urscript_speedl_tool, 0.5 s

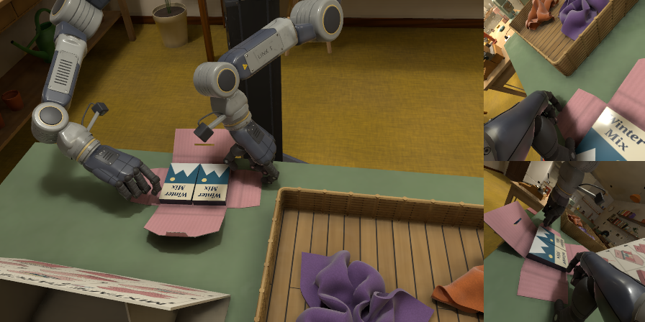R -269 650 582, 25 96 -10, 88 -27 -39, 36, tips 14 11 112, 16 81 113, 6 43 74, -10 40 66, -22 40 59. L -39 650 618, -24 96 11, -89 -27 38, 36, tips 15 -12 111, 15 -82 113, 6 -44 74, -10 -40 66, -21 -39 60. Base. Camera 661, -6 70 71, 100 8 0

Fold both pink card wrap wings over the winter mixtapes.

speedl(in_tool([-0.004, -0.012, -0.010, 0.00, 0.00, 0.00]), a=5) # right
rq_move(159) # right
set_thumb([0.000, 0.000, 0.000]) # right
set_index([0.000, 0.000, 0.000]) # right
set_middle([0.000, 0.000, 0.000]) # right
set_ring([0.000, 0.000, 0.000]) # right
set_little([0.000, 0.000, 0.000]) # right
speedl(in_tool([-0.004, -0.013, -0.010, -0.01, 0.00, 0.00]), a=5) # left
rq_move(160) # left
set_thumb([0.000, 0.000, 0.000]) # left
set_index([0.002, 0.000, -0.001]) # left
set_middle([0.000, 0.000, 0.000]) # left
set_ring([0.000, 0.000, 0.000]) # left
set_little([0.000, 0.000, 0.000]) # left
set_base([0.000, 0.000, 0.000])
